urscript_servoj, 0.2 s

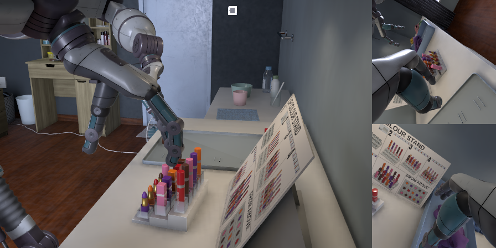R joints 106 76 -85 136 -127 72 -114, 581 -280 252, 0 0 -100, 100 0 0, 119, tips 21 -14 152, 30 130 154, 6 130 155. L joints 93 88 -95 138 82 -26 -57, 478 247 150, 50 -6 -86, 3 100 -5, 19, tips 21 -31 153, 23 -86 155, 8 -54 93. Torso joints 475. Base. Camera 793 -795 462, -22 93 -30, 97 23 0
servoj([1.8434, 1.3193, -1.4892, 2.3692, -2.2138, 1.2566, -1.9949]) # right
rq_move(0) # right
set_thumb([0.021, -0.014, 0.152]) # right
set_index([0.030, 0.130, 0.154]) # right
set_middle([0.006, 0.130, 0.155]) # right
servoj([1.6264, 1.5435, -1.6527, 2.4131, 1.4349, -0.4566, -1.0003]) # left
rq_move(214) # left
set_thumb([0.021, -0.031, 0.153]) # left
set_index([0.023, -0.086, 0.155]) # left
set_middle([0.008, -0.054, 0.093]) # left
set_torso([0.475])
set_base([0.000, 0.000, 0.0000])

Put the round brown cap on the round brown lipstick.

servoj([1.8436, 1.3182, -1.4893, 2.3687, -2.2141, 1.2585, -1.9952]) # right
servoj([1.5881, 1.6691, -1.6516, 2.4255, 1.3764, -0.4188, -0.9073]) # left
set_middle([0.008, -0.055, 0.093]) # left
set_base([0.000, 0.000, -0.0003])
